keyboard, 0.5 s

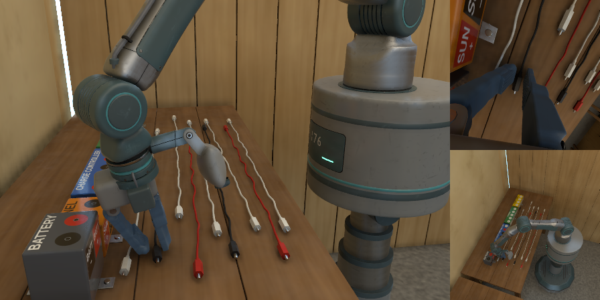R -109 360 567, 17 96 21, 95 -22 23, 18. Base. Camera 1160, 0 34 94, 100 0 0

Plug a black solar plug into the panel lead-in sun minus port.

> d2 f8 w1
